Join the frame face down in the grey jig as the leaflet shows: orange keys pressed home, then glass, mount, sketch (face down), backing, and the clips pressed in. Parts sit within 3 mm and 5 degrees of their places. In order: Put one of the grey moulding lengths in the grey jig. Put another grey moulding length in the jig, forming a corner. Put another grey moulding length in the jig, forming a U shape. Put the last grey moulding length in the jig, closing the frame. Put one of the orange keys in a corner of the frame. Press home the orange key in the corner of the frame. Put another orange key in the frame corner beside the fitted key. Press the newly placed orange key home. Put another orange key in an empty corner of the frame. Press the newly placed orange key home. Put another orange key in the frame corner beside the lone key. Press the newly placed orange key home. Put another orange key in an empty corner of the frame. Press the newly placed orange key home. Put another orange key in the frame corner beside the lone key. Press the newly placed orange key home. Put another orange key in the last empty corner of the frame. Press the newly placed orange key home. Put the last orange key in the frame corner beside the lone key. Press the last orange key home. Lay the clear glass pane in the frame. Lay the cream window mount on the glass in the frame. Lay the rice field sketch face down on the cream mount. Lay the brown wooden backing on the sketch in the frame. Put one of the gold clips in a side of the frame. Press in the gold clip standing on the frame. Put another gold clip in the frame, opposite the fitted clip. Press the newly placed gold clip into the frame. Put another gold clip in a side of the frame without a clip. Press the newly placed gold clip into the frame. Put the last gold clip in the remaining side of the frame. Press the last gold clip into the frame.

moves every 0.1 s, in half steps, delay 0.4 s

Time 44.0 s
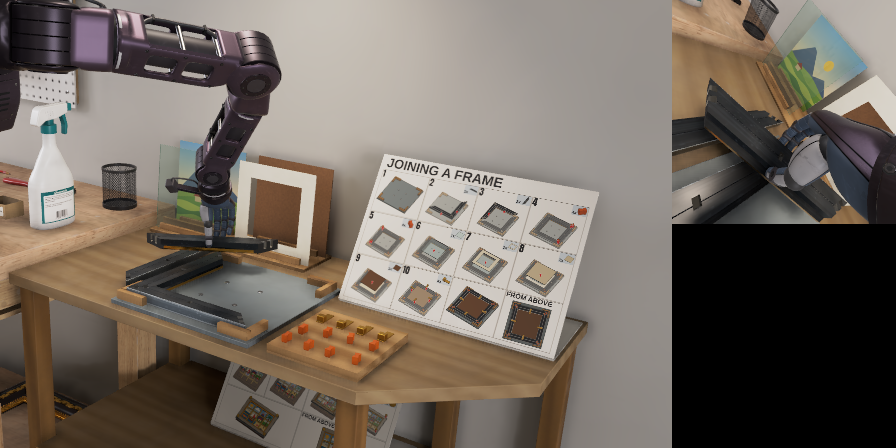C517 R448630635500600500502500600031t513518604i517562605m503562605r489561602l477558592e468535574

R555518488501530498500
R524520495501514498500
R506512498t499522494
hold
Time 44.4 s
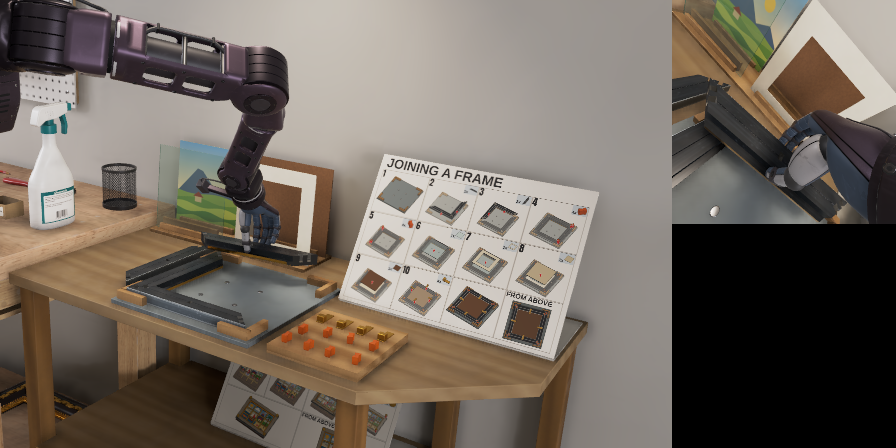C517 R470630630499600500541501591031t513518604i517562605m503562605r489561602l477558592e473540562

R496498501500500500500
hold
hold
R498498499
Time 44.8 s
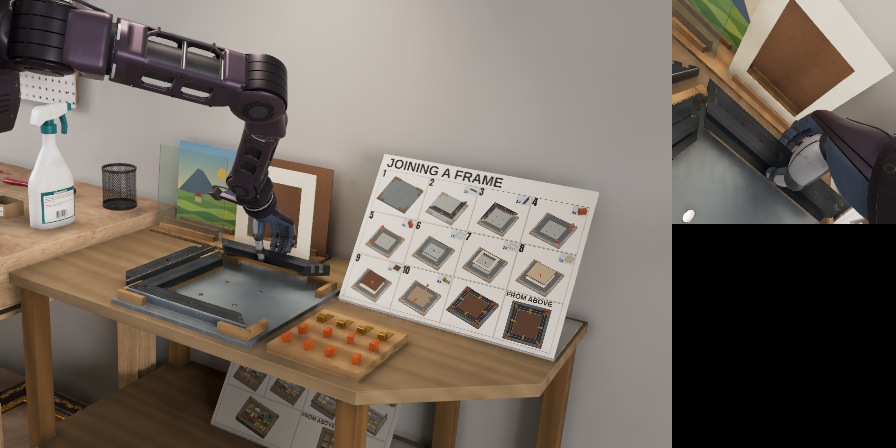C517 R475633629500600500549500587031t512518604i517562605m503562605r489561602l477558592e473542561

R498498499502498501500
R499498496503498503500
R499500498
R498504499
R498506499
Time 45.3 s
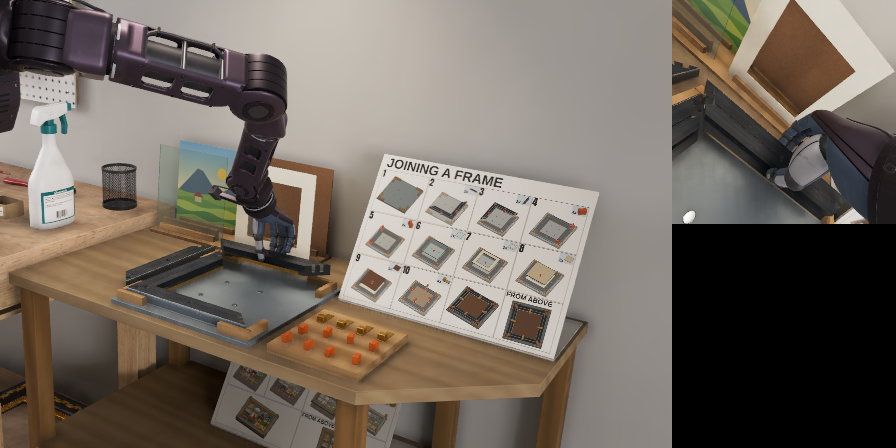C517 R475633629500600500549500587031t512518604i517561605m503562605r489561602l477558592e473542561

R497506497
R495504497
R494504495
R494504495
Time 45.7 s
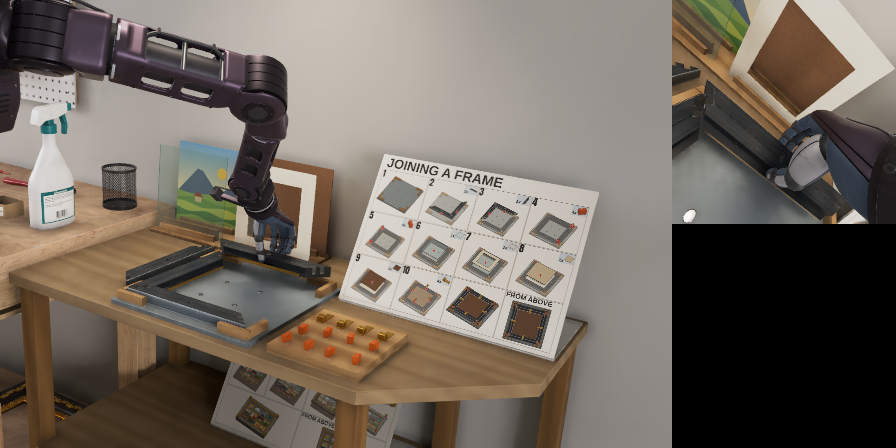C517 R475634629498600501548500587031t512518604i517561605m503562605r489561602l477558592e473543560

R496506495t502523493i500488497
R497508497
R498510499
R498510501
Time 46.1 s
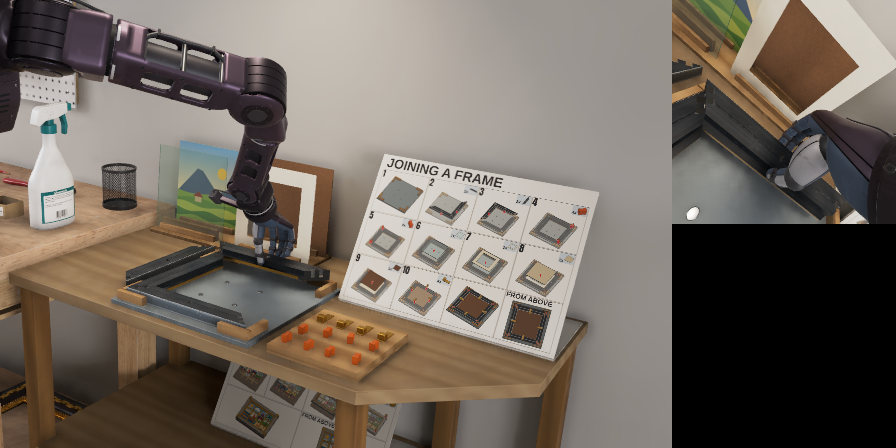C517 R475635628498600501548500588031t512518604i517561605m503562605r489561602l477558592e473544560

R498508501
R498510501500500500500
R498516501
R498518501
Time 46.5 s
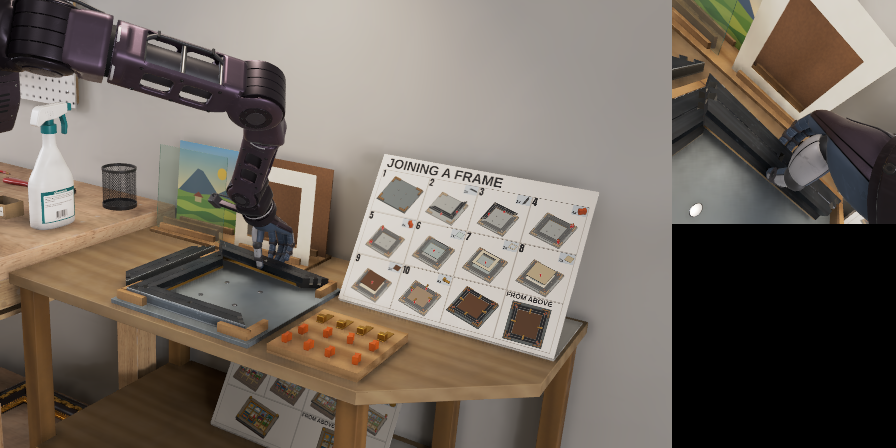C517 R474637628498600501548500587031t512518604i518561605m503562605r489561602l477558592e472545560

R499500502
hold
hold
R498500499
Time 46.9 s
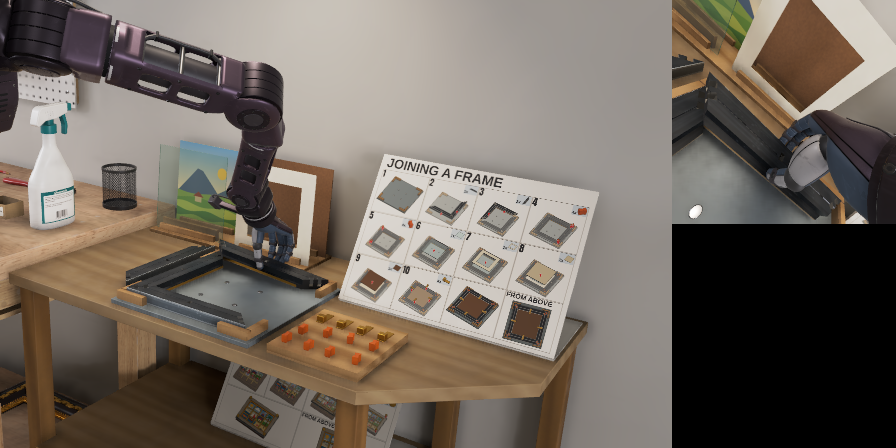C517 R474637628498600502549499587031t512517604i518561605m503561605r489561602l477558592e472546560

hold
hold
R498498499496500495500
R496494499493498490500
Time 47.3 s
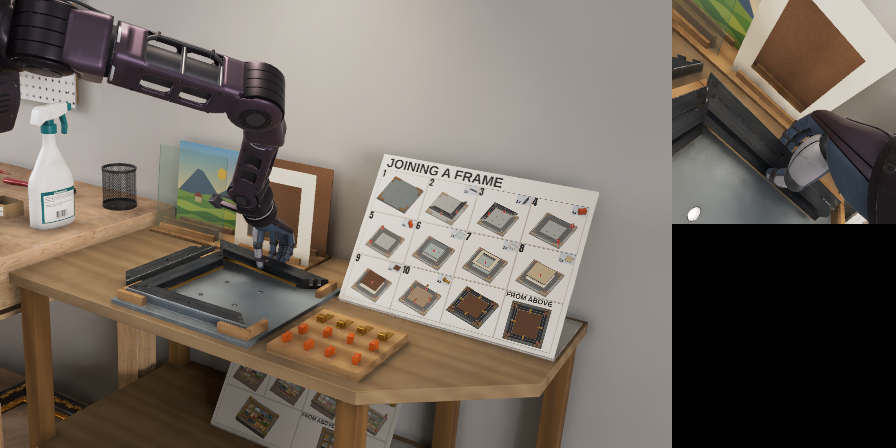C517 R475637628498600501549500587031t513517604i518561605m503561605r489561602l477558592e472545560

R496488501492498488500
R499484502495498489500
R501482502
R501482504
R501486502
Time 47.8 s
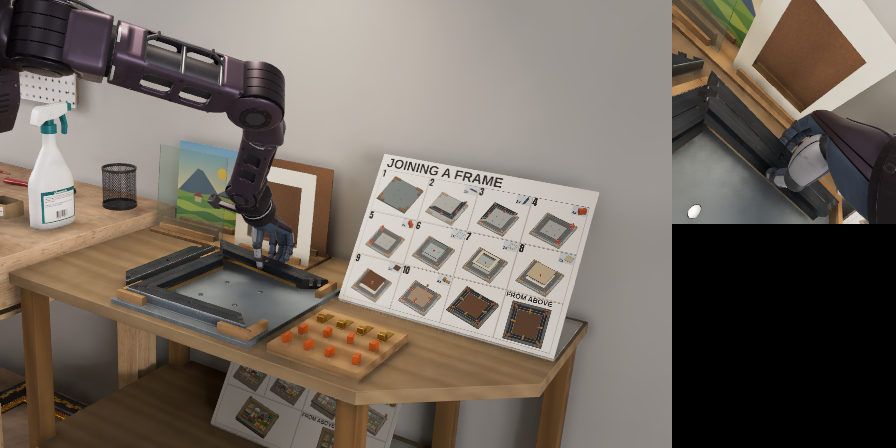C517 R474637628501600499548500588031t513518604i518561605m503561605r489561602l477558592e472545561

hold
hold
hold
R498498499501500502500
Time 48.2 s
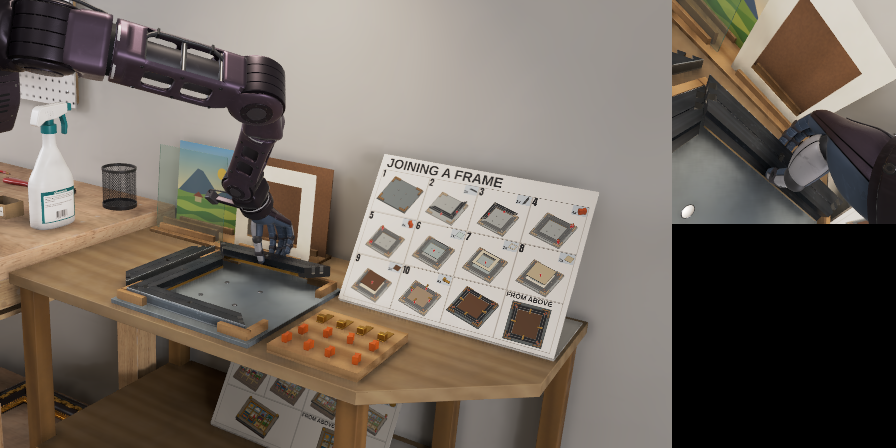C517 R475634629505600497547500588031t513518604i518561605m503561605r489561602l477558592e472543562

R498498499504500505500
R498500501504500505500
R498504501
R496506499
R495506497
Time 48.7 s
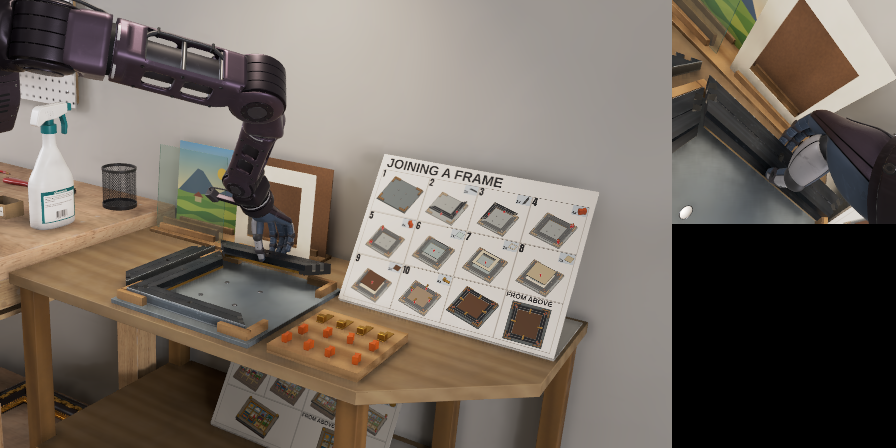C517 R475633629505600497547500588031t513518604i518561605m503561605r489561602l477558592e472543562

R497506497
R497506497
R496504495
R494504495
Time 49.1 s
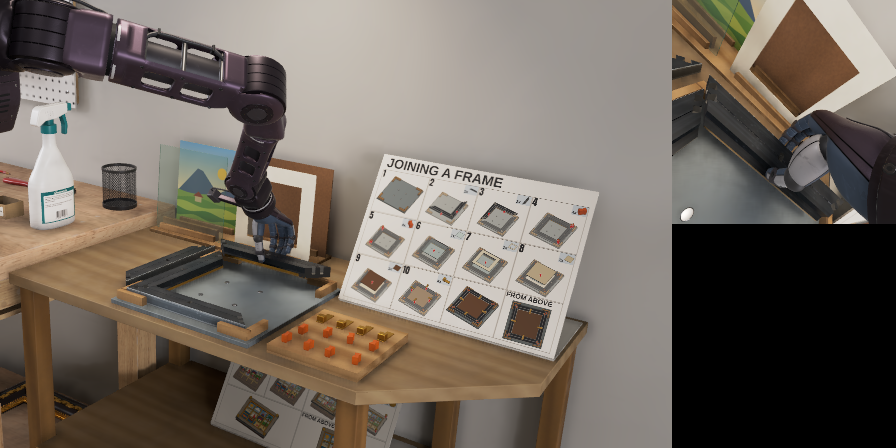C517 R475634629503600498547500588031t513518604i518561605m503561605r489561602l477558592e472543561

R496504495
R495508497
R498510499
R498510501
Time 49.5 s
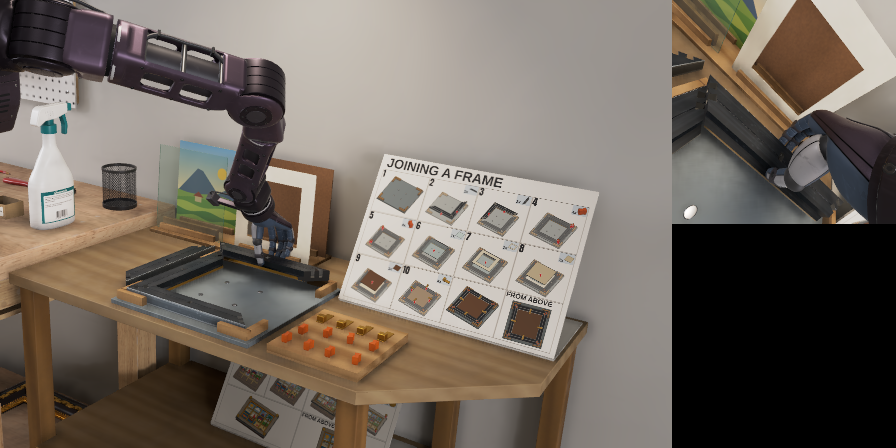C517 R475636628503600498547500588031t513518604i518561605m503561605r489561602l477558592e472544561

R498508501
R498510501
R498510501t500523494
R498510501
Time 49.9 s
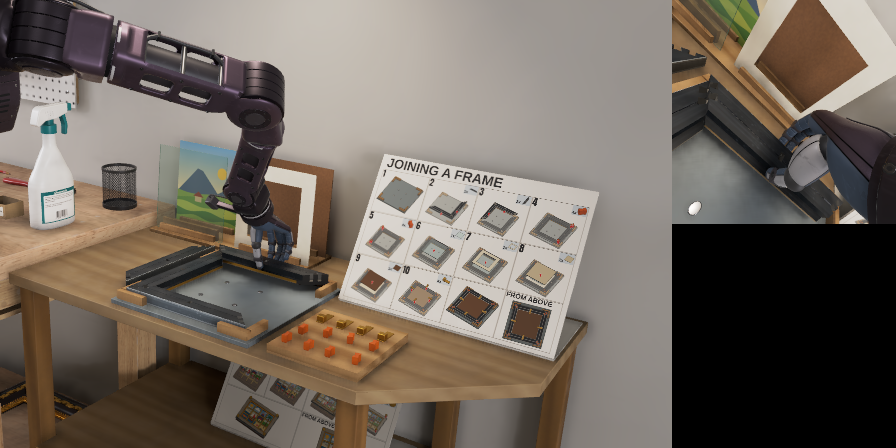C517 R474637628503600498548500588031t513518604i518561605m503561605r489561602l477558592e472546561

hold
R498502499
hold
hold
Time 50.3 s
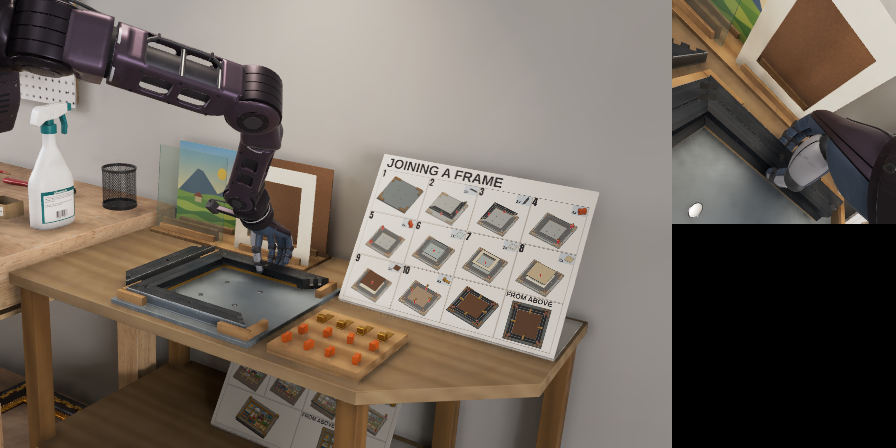C517 R474640628502600498547500588031t513518604i518561605m503561605r489561602l477558592e471547562

R498498501
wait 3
R498500501t500514497i500493499m500496499r500498500
R498500499t500502500i500499500m500499500r500499500
R499502498t500498500i500502500m500502500r500502500l500502500
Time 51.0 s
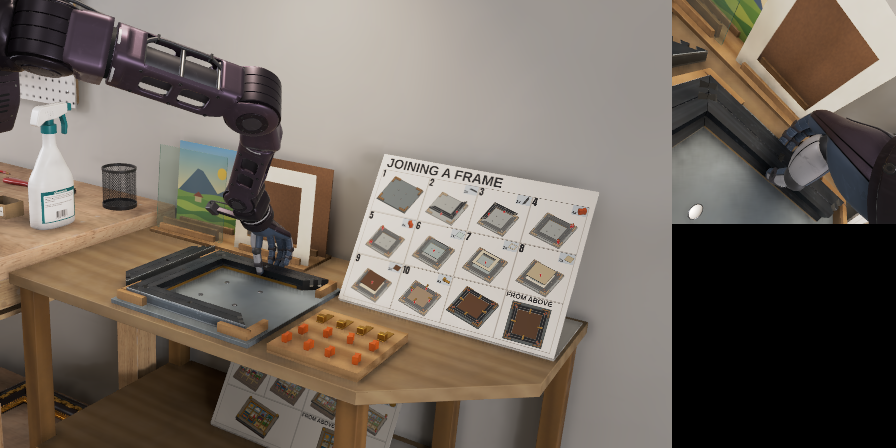C517 R474640628503600498548500588032t512517605i518562605m503562605r489561602l477558592e471548562

Rt500497500i500504500m500504500r500504500l500504500
Rt500496500i500505500m500505500r500505500l500506500
Ri500503500m500503500l500504500
Rt500497500i500501500m500501500
Ri500499500
Rt500497500
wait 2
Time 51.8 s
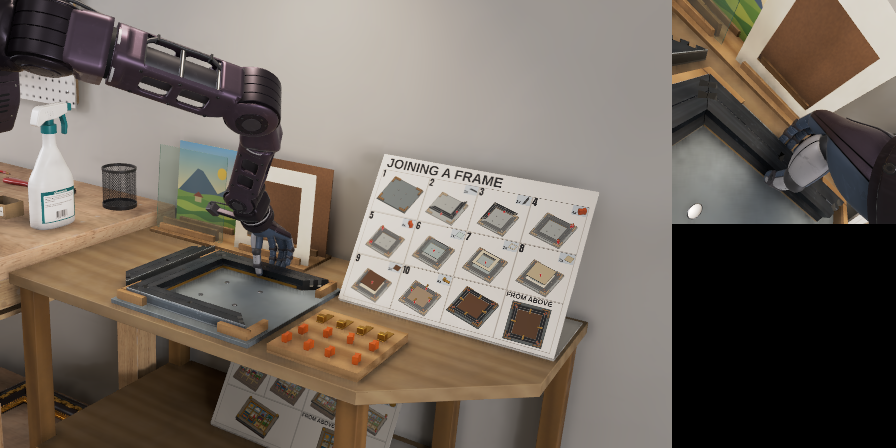C517 R475640628503600498547500588040t513513605i518567605m503566605r489566602l477563592e471548562

hold
R494468500500496500500
R484444501500490500500
R458448506501466502500l500506500
R429474508501442502500t500501500r500501500
R412490513501426502500i500501500
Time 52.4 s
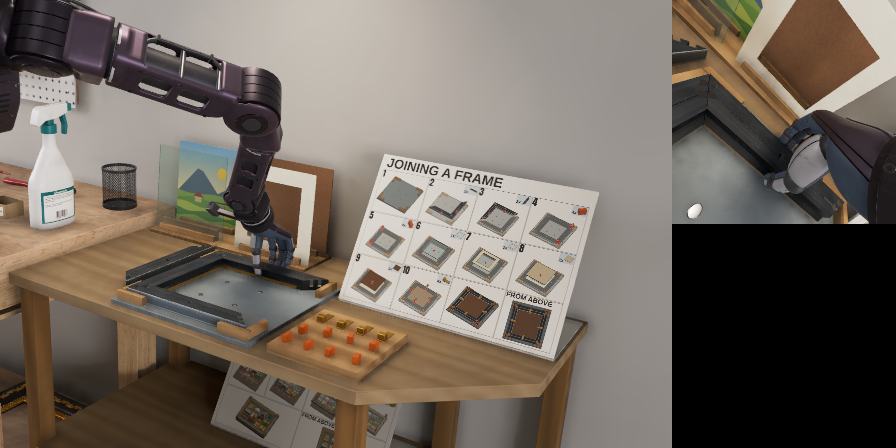C517 R474640628503600498547500588043t512511604i518566605m503566605r489566602l477563592e471548562

R404496514501420502500e492480536
R402498514501418502500t500501500e484474553
R402498514501418502500
R402498514499418502500
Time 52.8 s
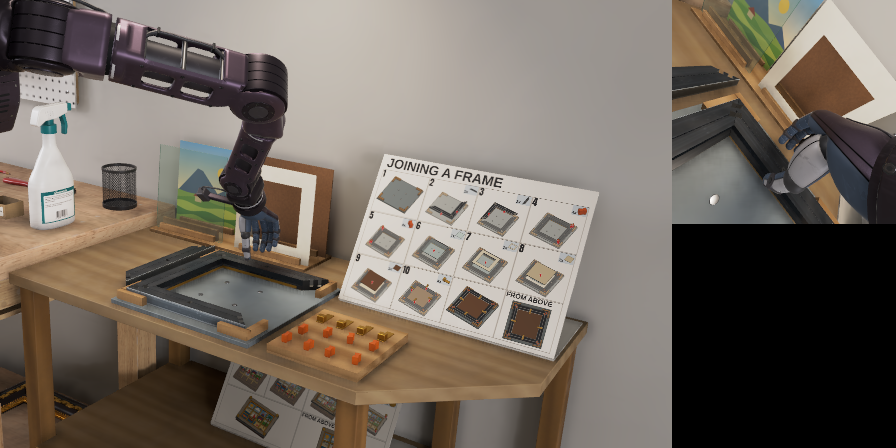C517 R465632629502600499522500598043t512511604i518566605m503566605r489567602l477568592e473542560

R402500514499418502500
R400500515498416501500
R401502512498418501500
R422510511498436501500
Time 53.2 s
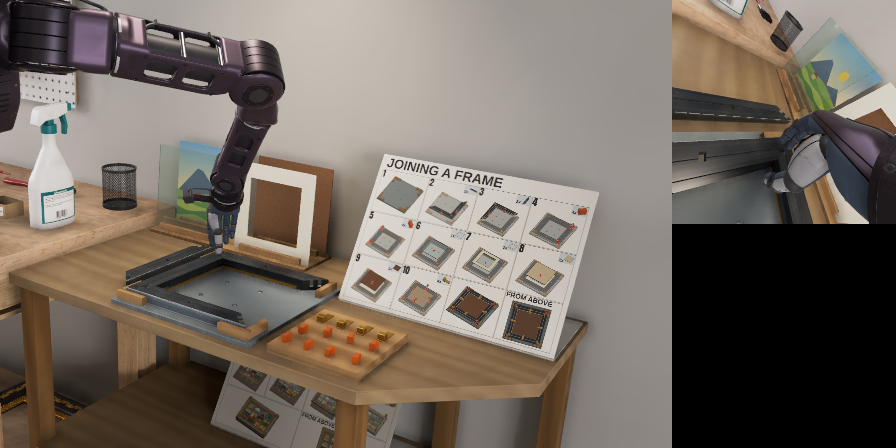C517 R446632632501600501467500594042t513512605i518567605m503566605r489567602l477569592e470538569

R447520505499458502500e463520536
R473516502501478502500e483524513
R489508499e496514501
R498500499e501502498
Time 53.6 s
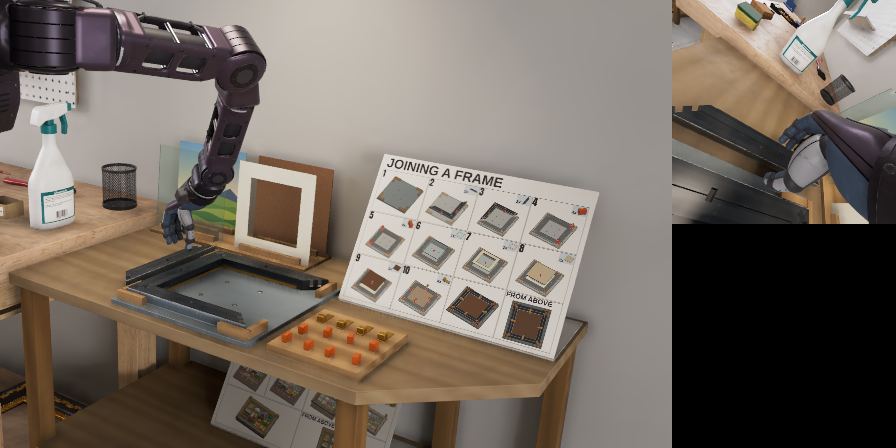C517 R427633635500600500422500562042t513512605i518567605m503566605r489567602l477569592e460534585

Re501498498
hold
hold
R498514499499500498500e501520496
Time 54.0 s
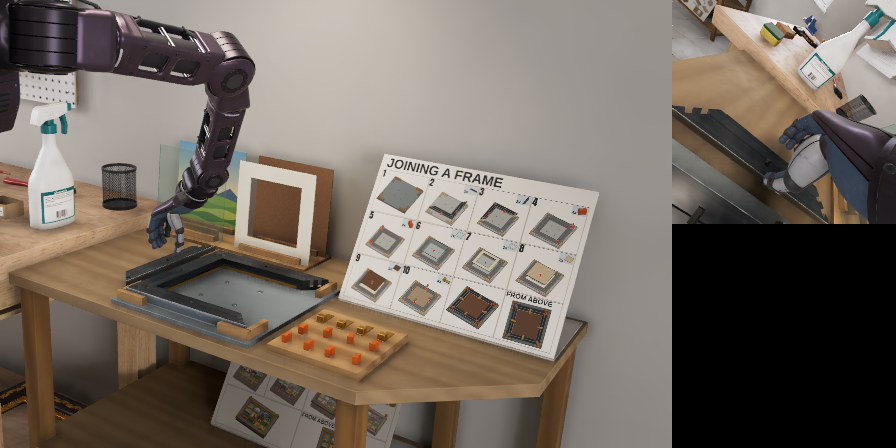C517 R423635636499600500414499551042t513512605i518567605m503566605r489567602l477569592e455537590

R497528497499498498500
R497534497
R498530499e496536493
R498520499
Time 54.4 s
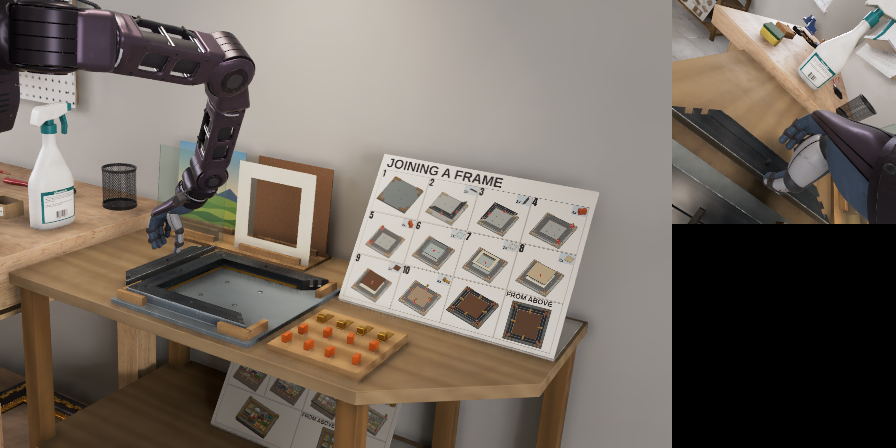C517 R423635636500600500414499551042t513512605i518567605m503566605r489567602l477569592e455537590

hold
hold
hold
Rt500506500i500494500m500494500r500494500l500496499
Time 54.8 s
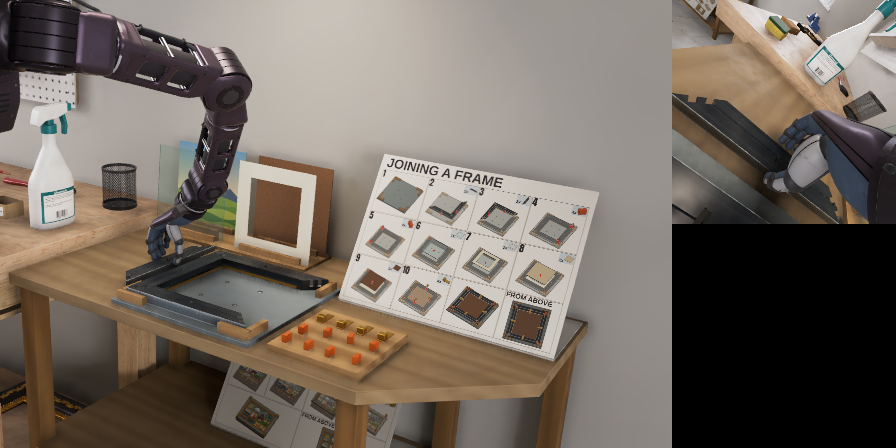C517 R422642636500600500413500550042t513512605i518567605m503566605r489567602l477569592e454543589

Rt500502500i500499500m500499500l500494499
Rt501510499i500496500m500498500r500494500l500494500
Rt500505500i500495500m500495500r500495500l500494500
Rt500499500i500495500m500495500r500499500l500495500
Rt500501500i500499500m501500500l500497500
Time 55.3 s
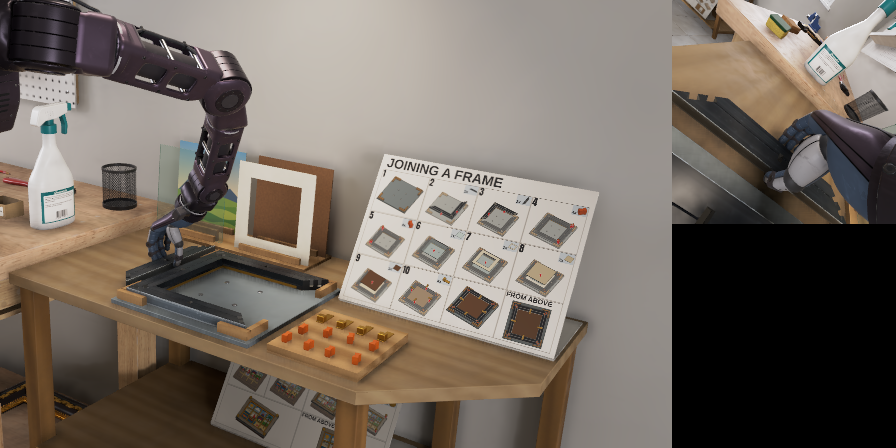C517 R423642635500600500413500550037t513514605i518564605m503563605r489564602l477566592e454545589

Rt500513497i500497499m500500499r501498500
Rt501522495i500493498m500498499r501497499
Rt502524493i500490497m500494498
Rt501522494i499489497r500496499
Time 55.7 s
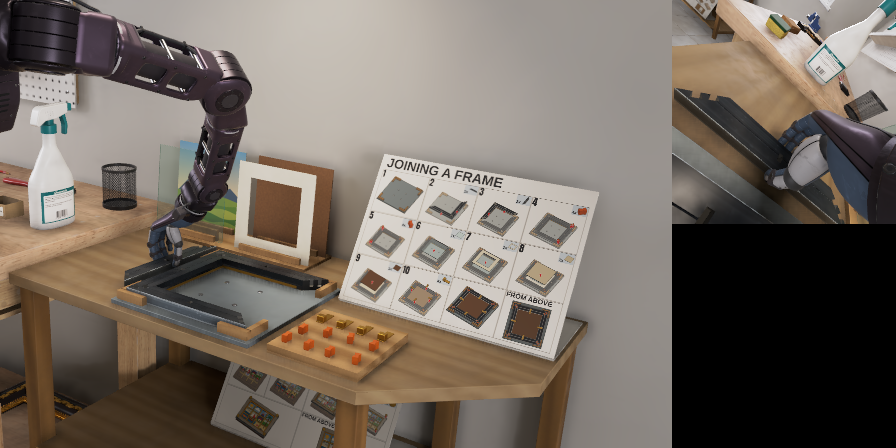C517 R423642635500600500413500550034t513514605i518561605m503561605r489561602l477559592e454545589

Ri499487497m500493498
hold
hold
Ri500488498
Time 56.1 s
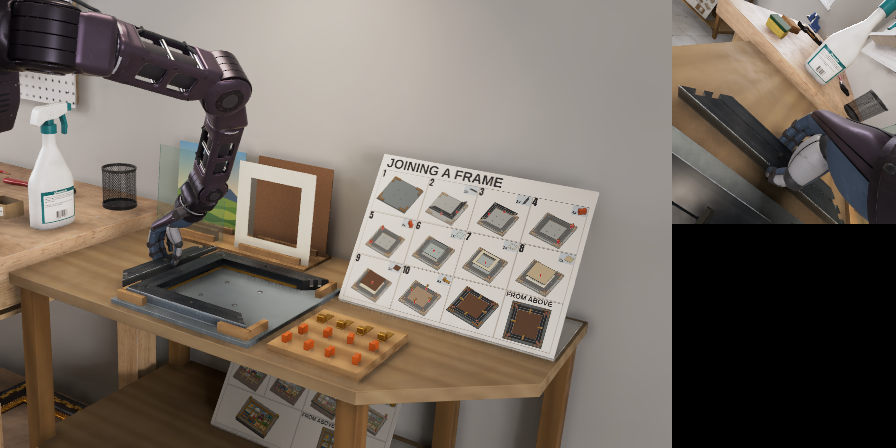C517 R423642635500600500413500550031t514518604i518562605m503562605r490561602l477559592e454545589

hold
R498482499
R498452499
R506434492
R522436481e534444475
R545456462e548468450
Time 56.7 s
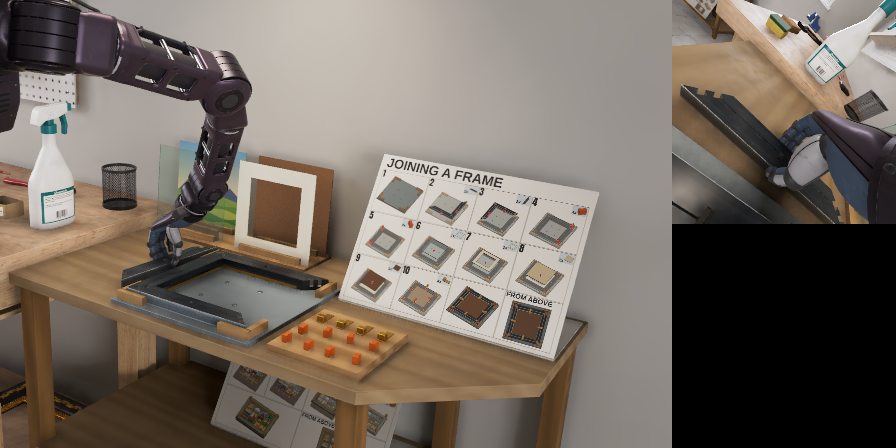C517 R423642635500600500413500550031t514518604i517562605m503562605r489561602l477559592e454545589

R571476444e560492422
R587492428t499522494e561508409
R596498422e555514402
R594500424e545518399
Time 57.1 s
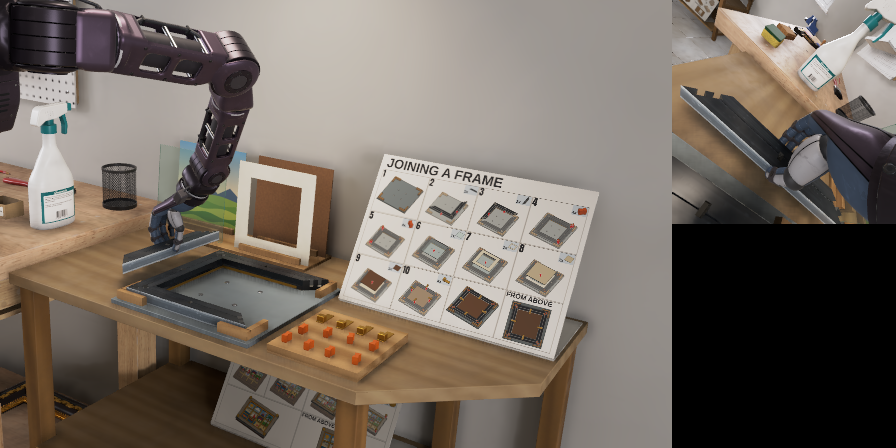C517 R424632634500600500414500550031t514518604i517562605m503562605r489561602l477559592e459535587

R595500426e536522397
R594500424e527514409
R596498424500498500500e519504423
R593498427
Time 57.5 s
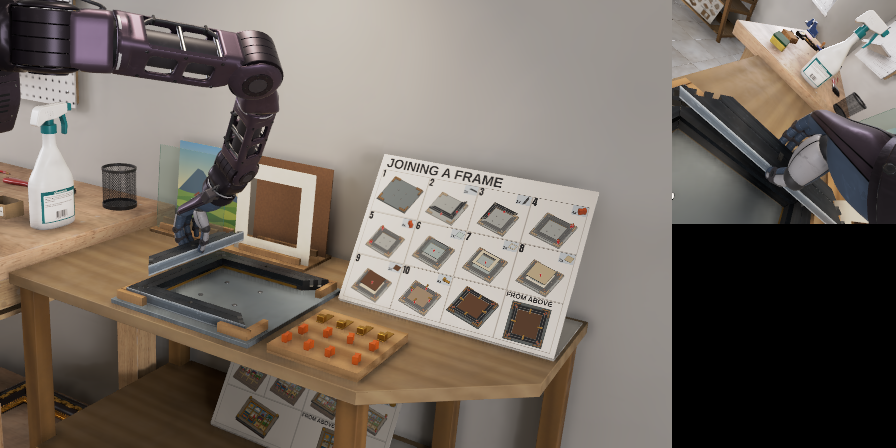C517 R440629622500600500413500550031t513518604i517562605m503562605r489561602l477559592e470535570

R593498427
R592500425
R593500427
R576508440
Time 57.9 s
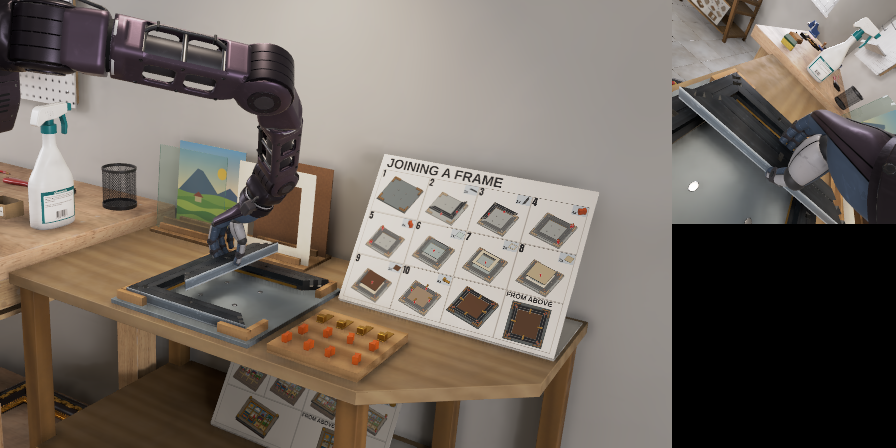C517 R460629607500600500413500550031t513518604i517562605m503562605r489561602l477559592e476538552

R547520463
R518522484
hold
hold
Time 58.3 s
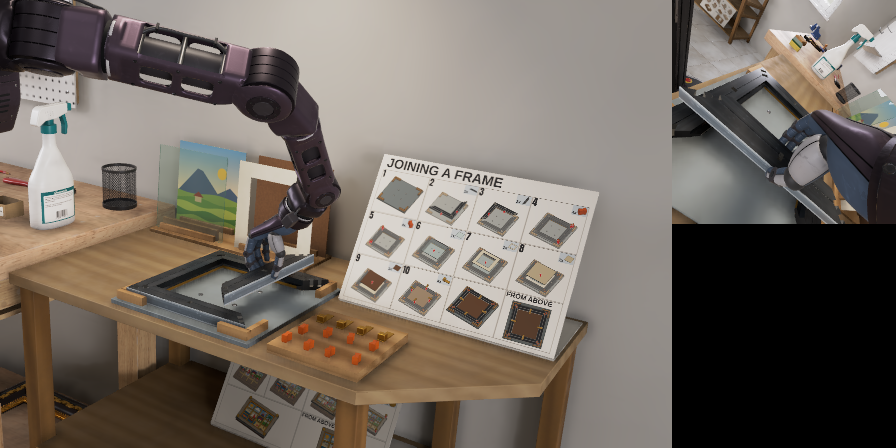C517 R478630592500600501413499549031t513518604i517562605m503562605r489561602l477559592e477539543

R498498501
hold
hold
hold
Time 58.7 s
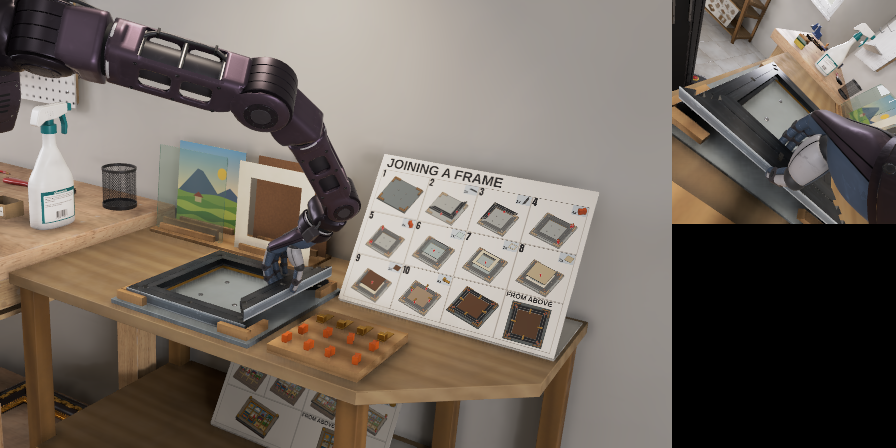C517 R485633587500600500413500549031t513518604i517562605m503562605r489561602l477559592e477542543

R500498500498496501500
R502498499499494502500
R500502500499494502500
R500506500
R496506501
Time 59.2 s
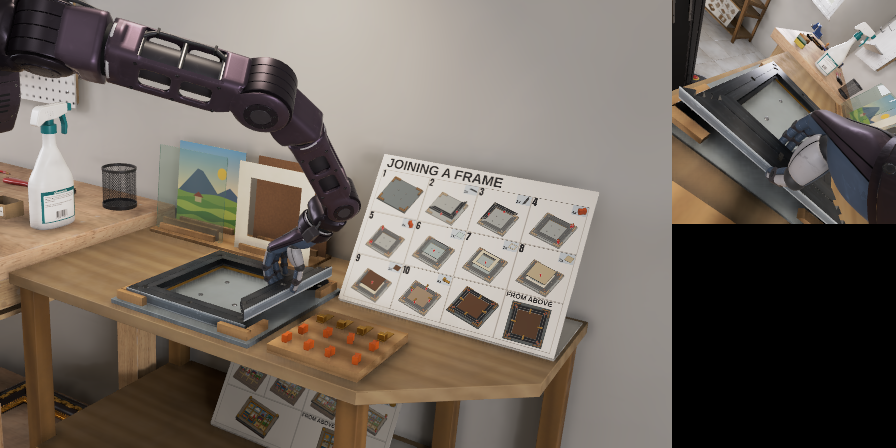C517 R485633587500600500413500549031t513518604i517562605m503562605r489561602l477559592e477542544

R496506501
R494504500
R494504500
R494504502
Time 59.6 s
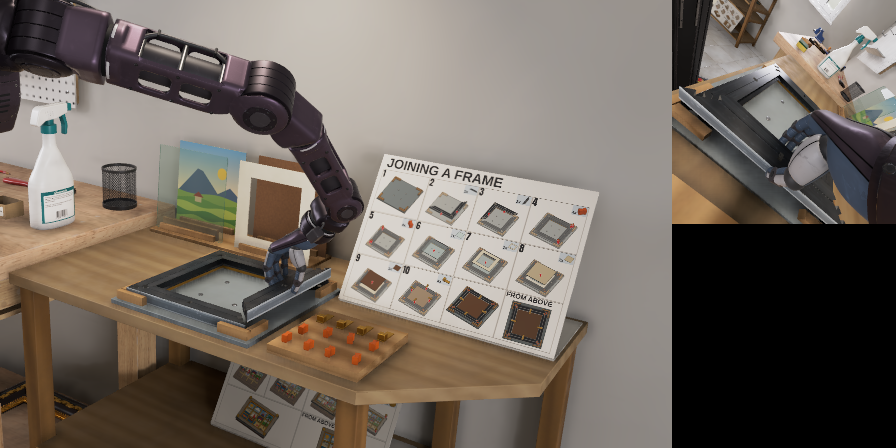C517 R486634587499600499411499546031t513518604i517562605m503562605r489561602l477559592e476544546

R496506501
R496506501
R496508501
R498510501
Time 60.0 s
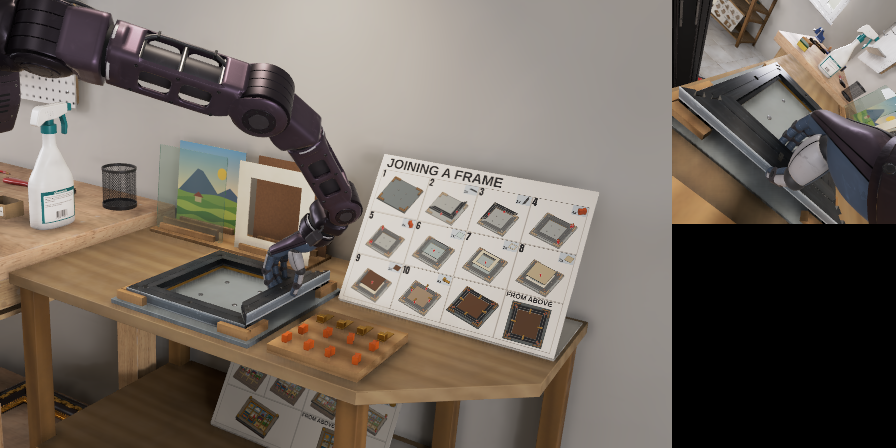C517 R485635587499600499411499546031t513518604i517562605m503562605r489561602l477559592e476544546

R498510499t498522494m501494499r500496499
R498510499
R498508499
R498508499
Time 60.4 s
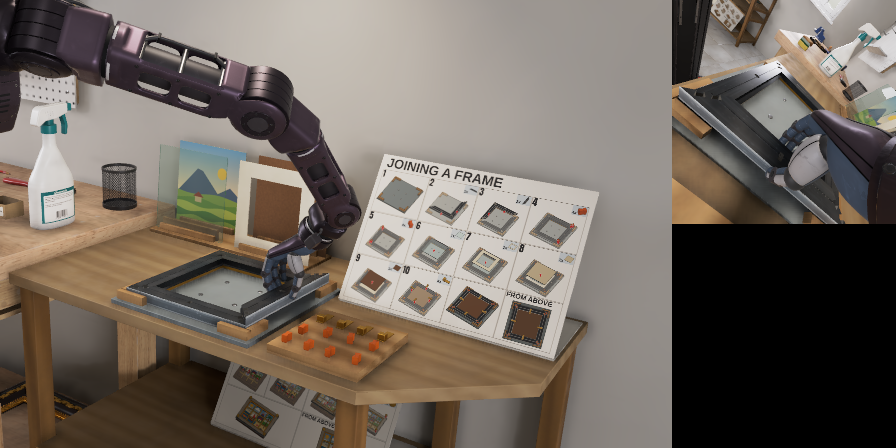C517 R485637588499600499411499546031t513518604i517562605m503562605r489561602l477559592e475546547

R498508501
hold
hold
hold
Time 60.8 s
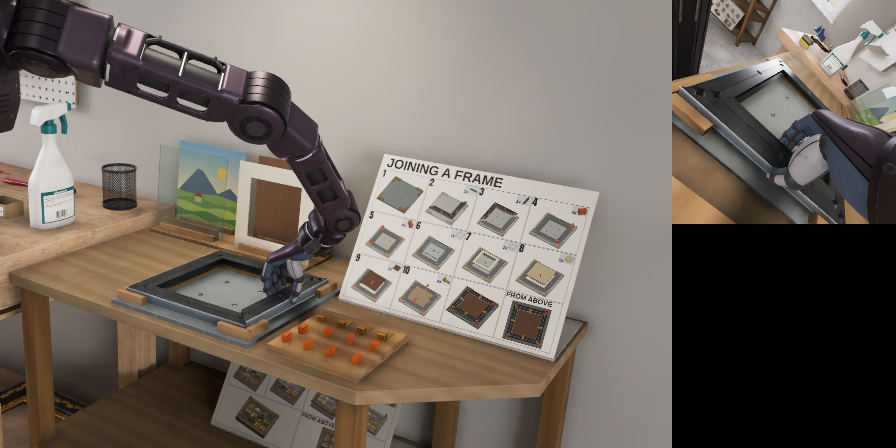C517 R485639588499600499412499547031t513518604i517562605m503562605r489561602l477559592e474548548

Rt499511498i500494499m500497499r500498500
Rt499500500i500499500m500499500r500499500
Rt500498500i500502500m500502500r500502500l500502500
Rt500496500i500504500m500504500r500504500l500505500
R499500498t500496500i500505500m500505500r500505500l500506500
Rl500504500
Ri500503500m500504500
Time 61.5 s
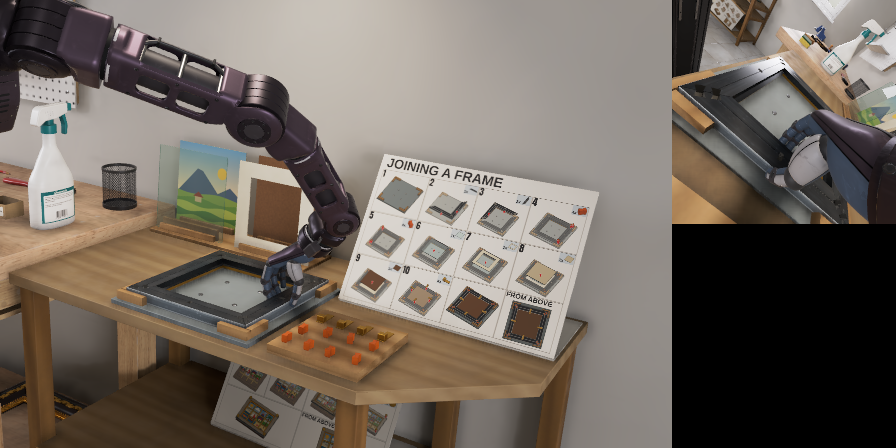C517 R485640588499600499412499547032t513517605i517562605m503562605r489561602l477559592e474549549

Ri500499500
Ri500499500
Rm500502501
R496496501
